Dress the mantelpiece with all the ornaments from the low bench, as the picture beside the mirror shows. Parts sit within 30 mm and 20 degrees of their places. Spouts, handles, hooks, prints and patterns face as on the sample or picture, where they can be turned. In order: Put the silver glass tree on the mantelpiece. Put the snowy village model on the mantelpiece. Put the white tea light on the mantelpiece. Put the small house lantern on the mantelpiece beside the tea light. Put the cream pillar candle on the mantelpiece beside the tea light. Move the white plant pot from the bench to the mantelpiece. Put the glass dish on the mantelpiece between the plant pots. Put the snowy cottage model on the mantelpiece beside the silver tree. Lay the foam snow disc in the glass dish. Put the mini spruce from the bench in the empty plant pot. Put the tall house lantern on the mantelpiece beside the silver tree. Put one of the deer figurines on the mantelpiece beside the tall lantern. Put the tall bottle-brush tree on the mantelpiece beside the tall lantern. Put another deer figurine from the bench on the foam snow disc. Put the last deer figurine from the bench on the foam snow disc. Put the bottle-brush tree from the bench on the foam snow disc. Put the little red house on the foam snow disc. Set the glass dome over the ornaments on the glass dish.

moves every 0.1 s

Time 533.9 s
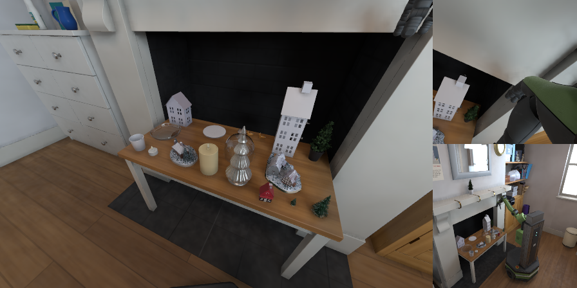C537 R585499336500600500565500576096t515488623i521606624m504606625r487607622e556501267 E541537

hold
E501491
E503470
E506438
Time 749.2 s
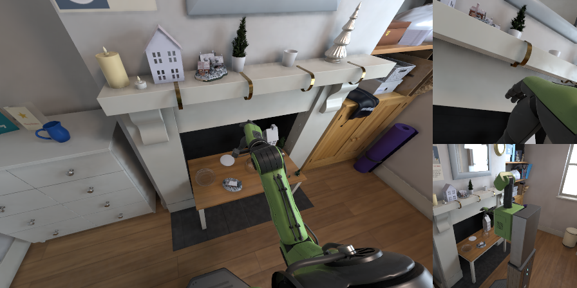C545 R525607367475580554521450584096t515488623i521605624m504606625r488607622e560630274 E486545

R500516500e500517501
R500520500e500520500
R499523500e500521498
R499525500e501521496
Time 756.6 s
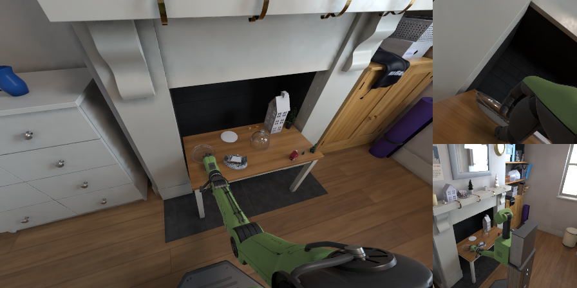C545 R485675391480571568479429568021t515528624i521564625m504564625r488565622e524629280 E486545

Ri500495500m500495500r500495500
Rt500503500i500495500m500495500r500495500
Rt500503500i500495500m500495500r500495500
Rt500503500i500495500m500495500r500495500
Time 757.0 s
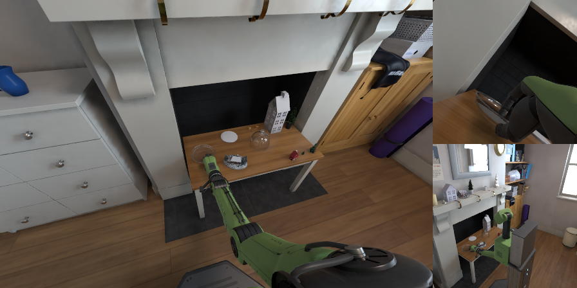C545 R485675391480571568479429568010t516532624i521558626m504558625r488559622e524629280 E486545

Rt499503500i500495500m500495500r500495500
Rt499504500i500495500m500495500r500500499
Rt500499500i500494500m500495500r500500499
Rt501507498i499496498m500499499r500498499
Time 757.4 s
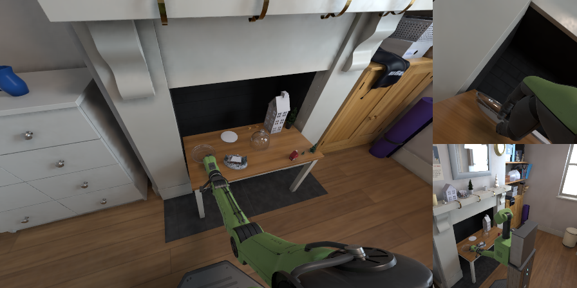C545 R485675391480571568479429568005t515533624i521553626m504553626r488558622e524629280 E486545

Rt502519493i499490495m500496497r500497499
Rt503526489i499488493m500495496r500497499
R500500500i499488494m501494497r501496498
Rt503526488i499486493m501493496r501495498
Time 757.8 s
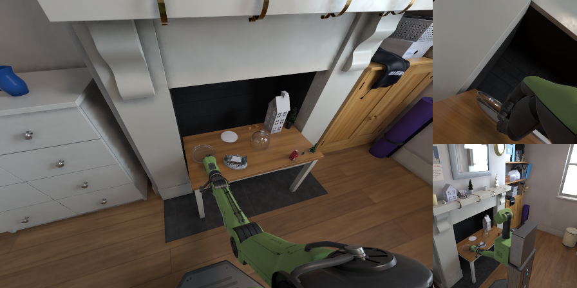C545 R485676391480571568479429568000t516537623i521552625m504553625r488558621e524629280 E486545

Rt503529487i498483492m501492496r501494498
Rt503530485i497482491m500491495
Rt501527487i495485492m500493496r500495498
Rt500522491i496487494m500494497r500496498
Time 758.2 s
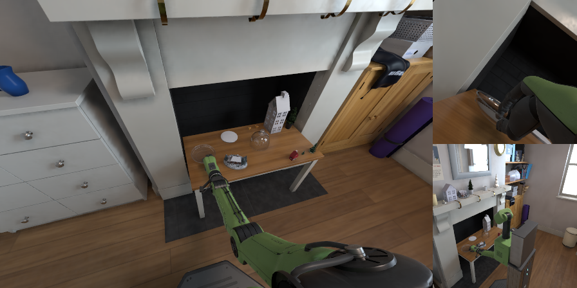C545 R485676391480571567479430568000t517536623i526551624m504552624r488558621e524629280 E486545

Rt500521491i495488494m501495497
Ri494490495
R500499500t501524489i498486493m501493496
R500498500t502527488i499484492
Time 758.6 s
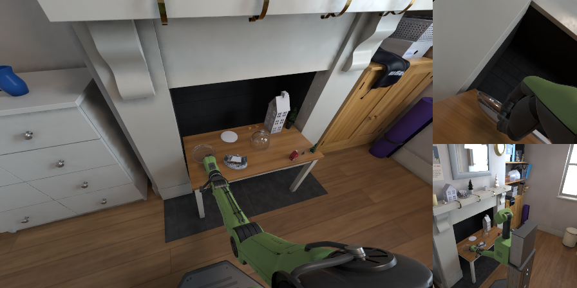C545 R485676391480571567479430568000t516537623i522552625m505553624r488558621e524629280 E486545

Rt503530485i498482491m500491495r501495498
Rt502523490i499486493m500494496r500496499
Rt502519492i502487494m500494497r500497499
R500497500
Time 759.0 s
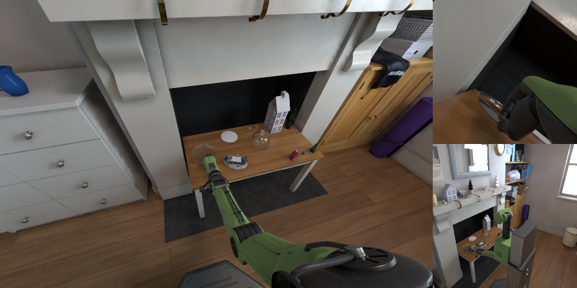C545 R485675391480571567479430568000t515538623i521553625m504553624r488557621e524629280 E486545

R500495500r500496499
R500492499
R500489499
R499487499t500522491r501495498
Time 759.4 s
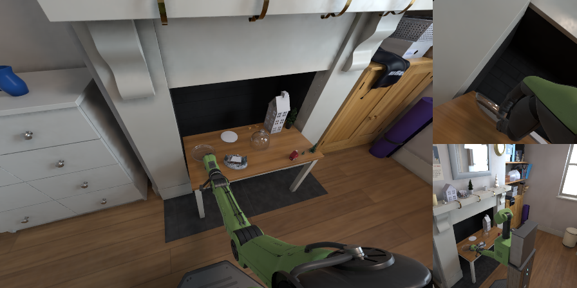C545 R485672390480571567479430568001t516537623i523552625m504553625r487557622e524630278 E486545

R499484500t501525489i496485493m500493496r501494498
R500486500t501528486i496483491m500492495
R500492500t502530486i498481491
Rt502528486i500479489m501492495
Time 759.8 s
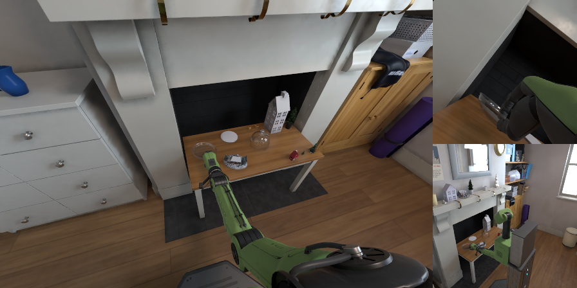C545 R485668391480571567479430568000t516538623i521554625m504552624r488555621e524631276 E486545

Rr500496498
hold
R500498499
R500494499e500496499
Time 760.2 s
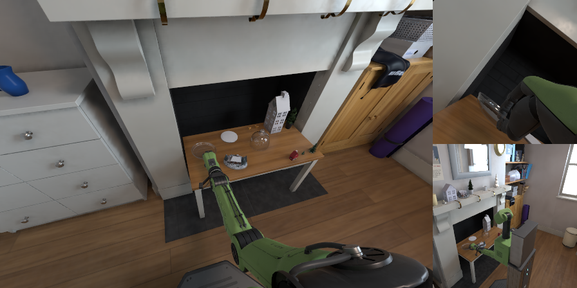C545 R485668390480571567479430568000t516538623i522553625m504552624r487555621e524631276 E486545

R500489499e500490500
R500484500e500485500
R500481500t500527487e500482500
R500477500e500480499
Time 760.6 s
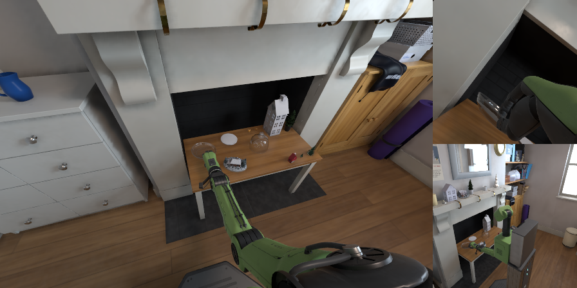C545 R485667391480571567479430568000t517539622i522553625m504553624r487555621e524632276 E486545

R499473499e500480498
R499474499e500480498
R500477499e500480499
R500479500501500500500t499526487m500491495r501495498e500480500
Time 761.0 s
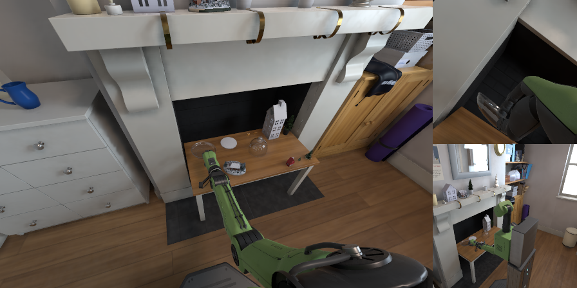C545 R485666390480571567479430568000t517539622i522553625m504553624r487555621e524632275 E486545

R500480500e500480500
R500479500e500480500
R500478499e500480499
R500479499e500480500
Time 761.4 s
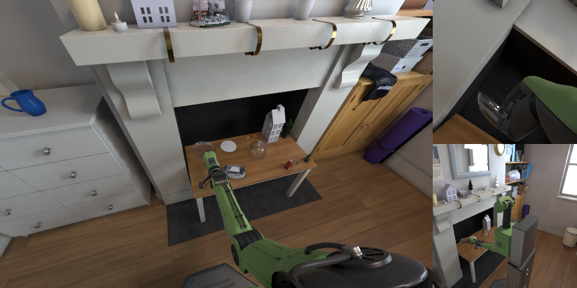C545 R485666390480571567479430568000t517539622i522553625m503552624r488555621e524632275 E486545

R499479500t498526488e500479500
R499479500e500479500
R500478500e500480500
R500480499e500480499
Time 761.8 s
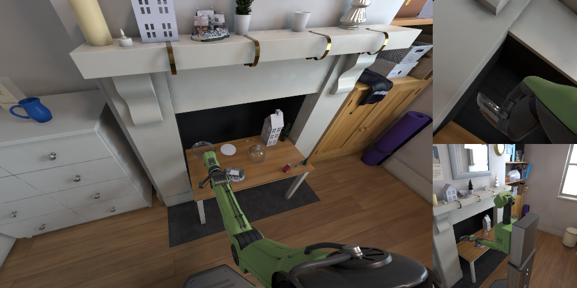C545 R485666391480571567479430568000t516539622i522553625m503552624r488555621e524632275 E486545

R500479499e500480499
R500479499e500480499
R499478500e500480500
R499478500e500480500
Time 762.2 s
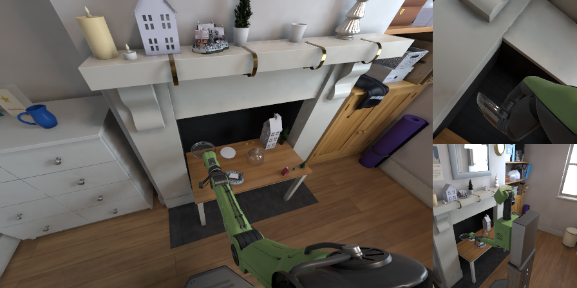C545 R485666391480571567479430568000t516539622i522553625m503552624r488555621e524632275 E486545

R500479500t497526488i497479489m502490494e500480500
R500479499e500480499
R500479499e500480500
R500479499e500480500
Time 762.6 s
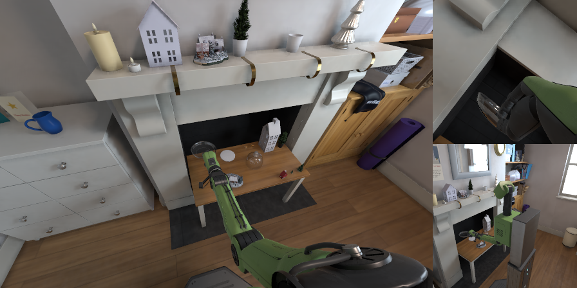C545 R485666390480571567479430568000t516539622i521553625m504552624r488555621e524632275 E486545

R500481500e500479501
R500485500e500479502
R500490500e500485501
R500494499
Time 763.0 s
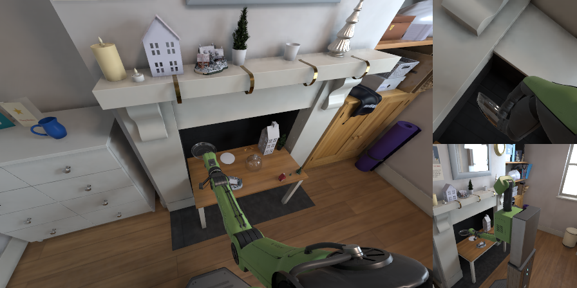C545 R485668391480571567479430568000t516539622i521553625m504552624r488555621e524631276 E486545

hold
hold
hold
hold
B498500492
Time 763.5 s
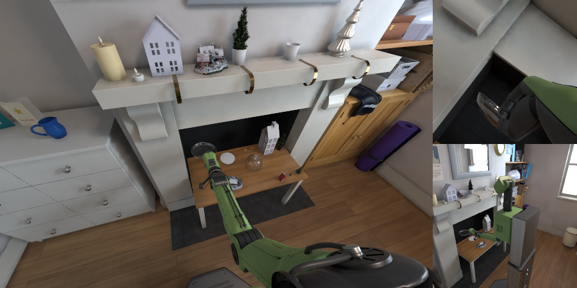C545 R485668390480571567479430568000t516539622i521553625m504552624r488555621e524631276 E486545

Rt496525488i498478489 B494500477
R501498499 B489500460
R502498499 B486501447
B484501440
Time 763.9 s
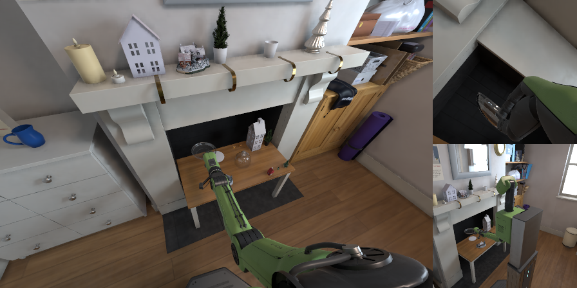C545 R485668390480571567479430568000t515539622i520553625m504552624r488555621e524631276 E486545

R501498499 B483501439
B484501445
B487501454
R499499500 B492500469
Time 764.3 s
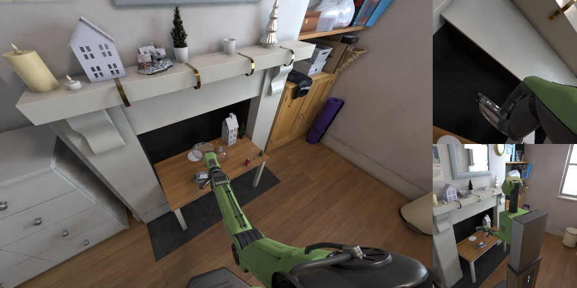C545 R485668391480571568479430568000t515539622i520553625m504552624r488555621e524631276 E486545

R498499501 B497500487
R497499501
hold
hold
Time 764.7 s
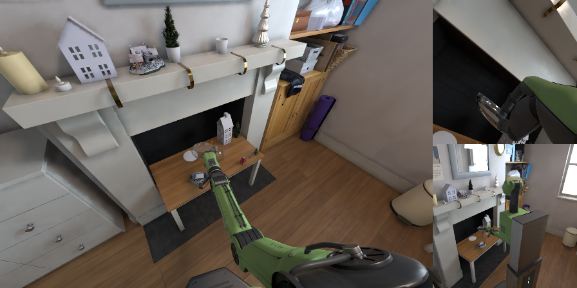C545 R485668390480571567479430568000t515539622i520553625m504552624r488555621e524631276 E486545

hold
R504490498 B500500500
R507480497501501500500
R511468494
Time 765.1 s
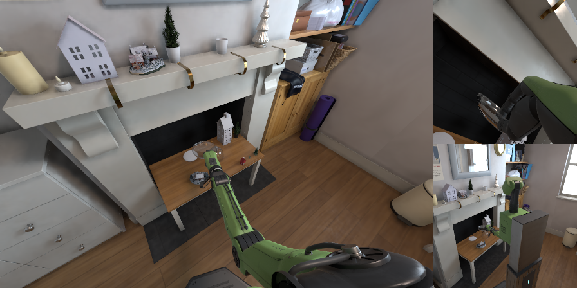C545 R486664390480571568479430568000t515539622i520553625m504552624r488555621e525632273 E486545

R514460491502501501500
R516455489502501501500
R517453488502501500500
R517451489502501500500
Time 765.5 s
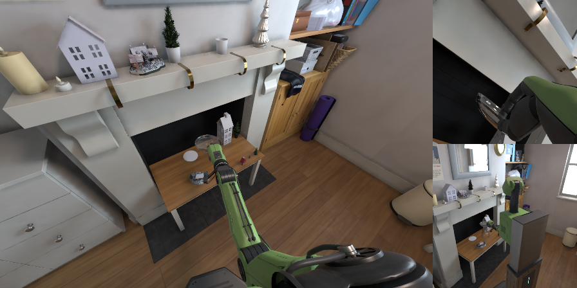C545 R493646386481570569481429568000t515539622i520553625m504552624r488555621e529635267 E486545

R517450489502501501500
R517449489502501501500t496525489i499478488
R517449488503501500500
R517450488503501500500
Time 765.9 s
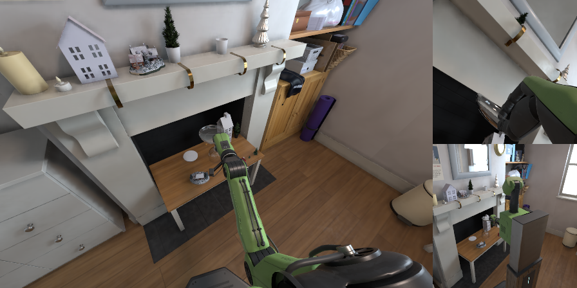C545 R500624381482569570482427566000t515538623i520553625m504552624r488555621e534636266 E486545

R517451489503501500500
R516450490503502501500
R515449490503502501500
R514449491503502501500
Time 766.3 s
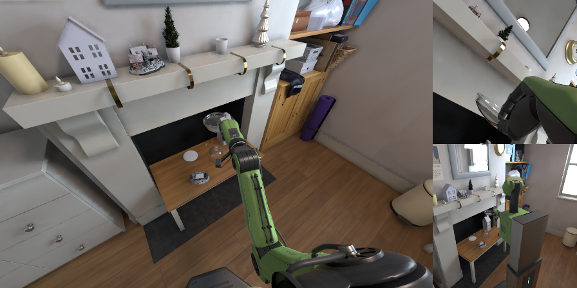C545 R507602376483567573484425565000t515538623i520553625m504552624r488555621e539634271 E486545

R513449492504502501500
R512449493505502501500
R511449495505503501500
R510448498505503501500
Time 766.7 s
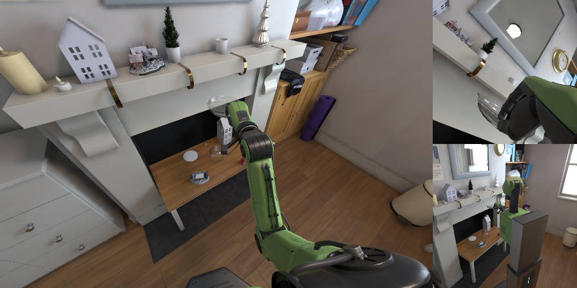C545 R513580373485562577488422561000t515538623i520553625m504552624r488555621e542629284 E486545

R508448501506503501500
R504448505506502501500
R501449510505502501500
R496452519505501501500
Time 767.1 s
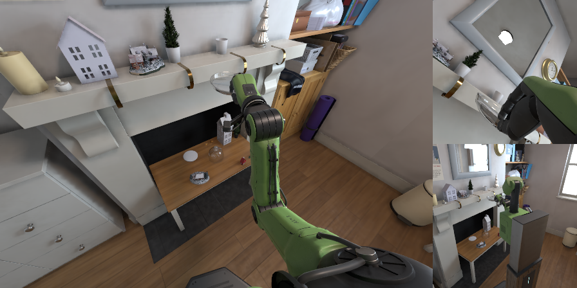C545 R515558376486557581491418556000t514538623i520552625m504552624r488555621e540618300 E486545

R490458527504500500500
R485466534502499499500
R481473539500498499500
R478480542498497499500
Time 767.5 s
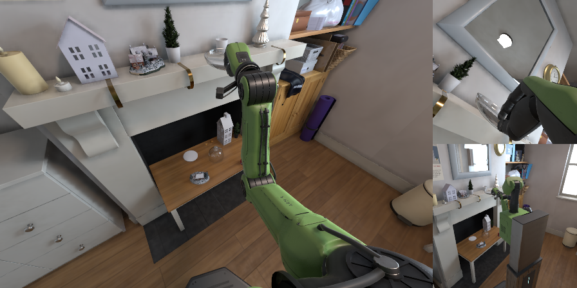C545 R509542390485556582489417555000t514538623i520552625m504552624r488555621e531604313 E486545

R476486544497497498500
R475493544496497498500
R474497543496497498500
R475498540496497497500
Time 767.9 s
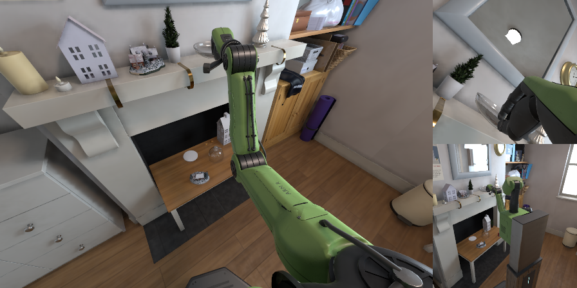C545 R498539410484562577484422560000t514538623i520552625m504552624r488555621e523589320 E486545

R476496537497497498500
R478497532497498498500
R481501526498498498500
R487509517499499499500
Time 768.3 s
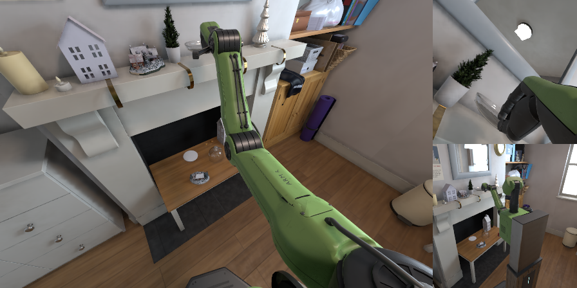C545 R488538424483567572479426564000t514538623i520552625m504552624r488555621e518575325 E486545

R493517508500499500500
R497518503
R499512500
R499508500
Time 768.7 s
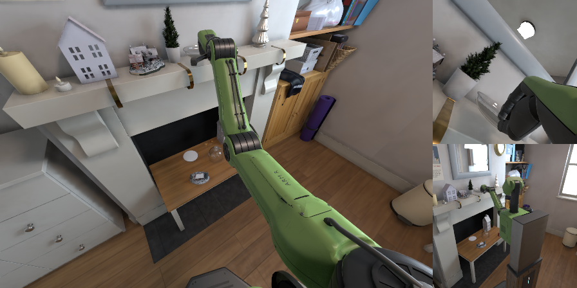C545 R486545426483568572478427564000t514538623i520552625m504552624r488555621e518578324 E486545

R499508500
hold
R500501500
hold
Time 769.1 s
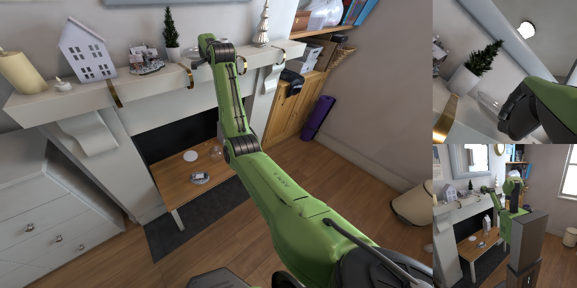C545 R486547426483568572478426564000t514538623i520552624m504552624r488555621e518579323 E486545

hold
R499501500499500500500t498520492i499484493m501493496r500497499
Rt499507498i500495498m500497499r500499500
Rt500499500i499501500m500501500r500501500
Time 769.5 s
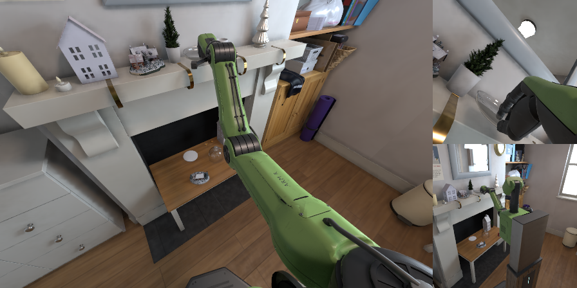C545 R486547427483568571478427565001t515537623i522552625m504553625r488555621e518579324 E486545

Rt499498500i497502500m500502500r500502500
Rt499497500i499503500m500503500r500503500
Rt500496500i499504500m500504500r500504500
Rt500493500i500509500m500509500r500507500
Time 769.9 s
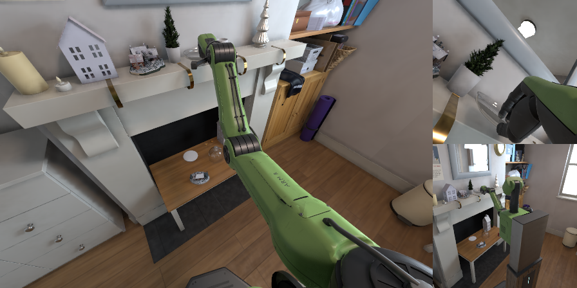C545 R486547427483568571478427565009t514533623i520557625m504557625r488560621e518579324 E486545

R500500500
Rt501498501
Rm500502501
R500499499
R501493498501500500500i500501500
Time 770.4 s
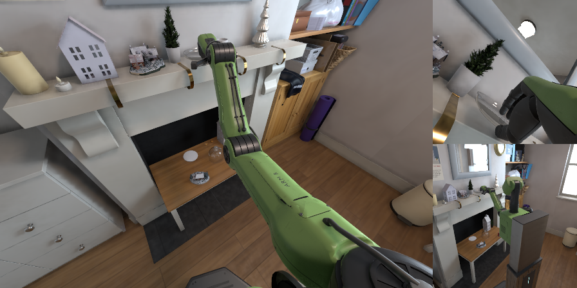C545 R486547426483568571478427565019t515529624i521563625m504564625r487564621e518579324 E486545

R502485495
R502479492
R503478489
R509487482499501500500
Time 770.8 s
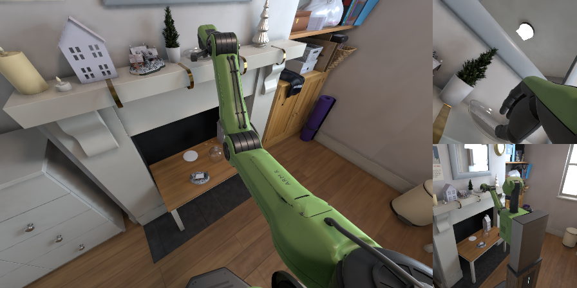C545 R487539423483567572478426564020t515529624i521564625m504564626r487564621e518576324 E486545

R516500476498502500500t500496500i500504500m500505500r500505500
R521515472497503500500t500487500i500512500m500513500r500512500
R524525470496503501500t500484500i500516500m500515500r500515500
R523533471495503501500m500512500r500512500
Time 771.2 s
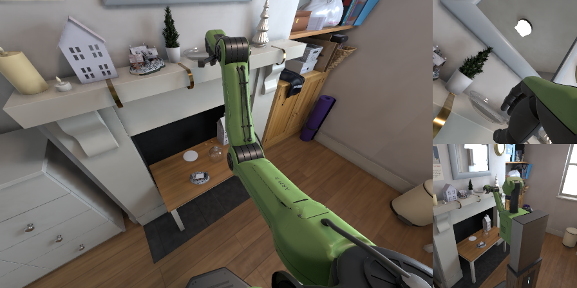C545 R496544411485570570481429568042t515519625i521575625m504575626r487575621e522587321 E486545

R522537474495504500500
R521540477495504500500
R519542479494503500500t500499500
R517544482494503500500
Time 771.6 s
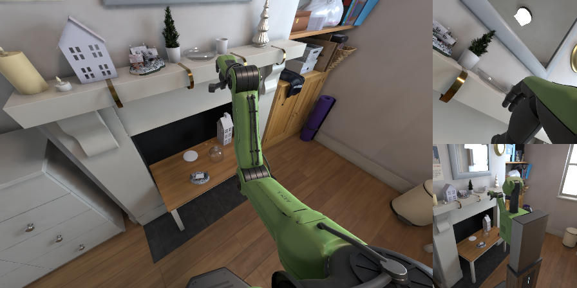C545 R505561400488575565485434573053t515513624i521581625m504581626r487581621e528602314 E486545

R515545484494503499500
R514546485494503499500
R514546485494503500500
R513545486494503500500
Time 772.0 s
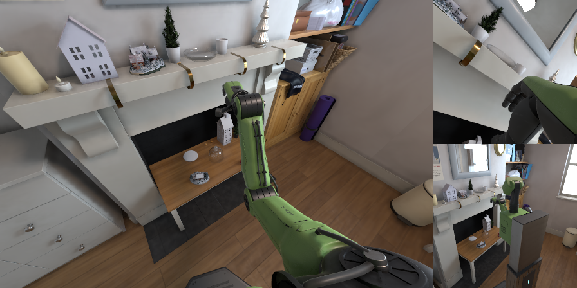C545 R512581393491580559488440579054t515512624i521581625m504581626r487581621e536615304 E486545

R513546486494503500500
R513546487494503500500
R513547487494502499500
R513545487494502499500
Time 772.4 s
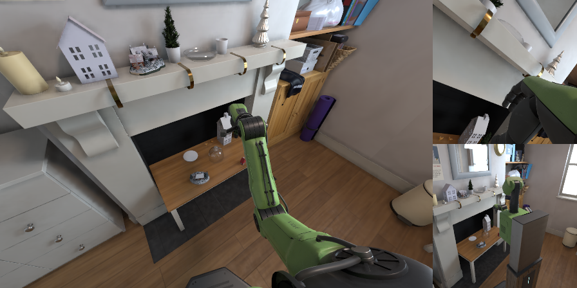C545 R518602387493585552491448585054t515512624i521581625m504581626r487581621e543624292 E486545

R512543487494502500500
R510536489495502500500
R508527492496501500500
R504515496498501500500
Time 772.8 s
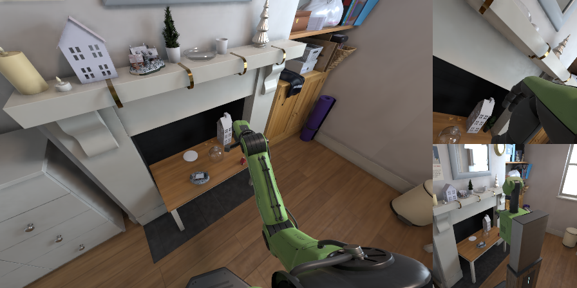C545 R522618382495589546494454589054t515512624i521581625m504581626r487581621e548629283 E486545

hold
hold
hold
B503500504
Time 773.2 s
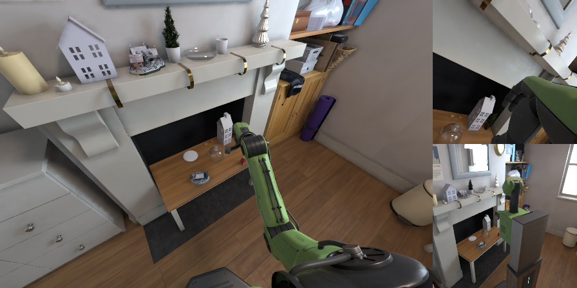C545 R523619382495589545494455589054t515512624i521581625m504581626r487581621e549629282 E486545

B510500516
B521501534
R498502502 B531501549
R497502503 B538502559
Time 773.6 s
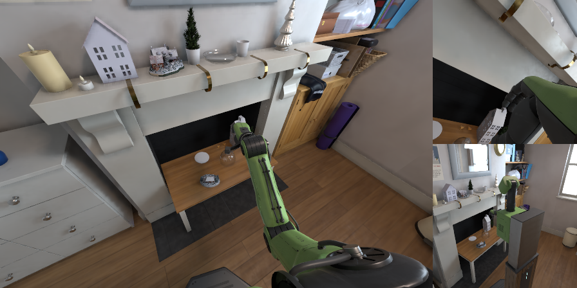C545 R522619382495589545494455589054t515512624i521581625m504581626r487581621e550630279 E486545

B542502565
B542502565
B538502560
B532502551
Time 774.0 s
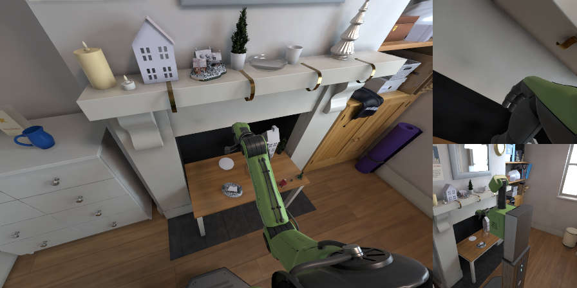C545 R522620382495589545494455589054t515512624i521581625m504581626r487581621e550629279 E486545

B523501537
B513501519
hold
R502498497
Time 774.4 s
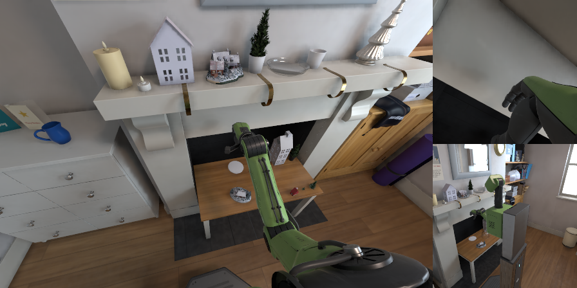C545 R522619382495589545494455589054t515512624i521581625m504581626r487581621e549629282 E486545

hold
hold
R499501501
hold
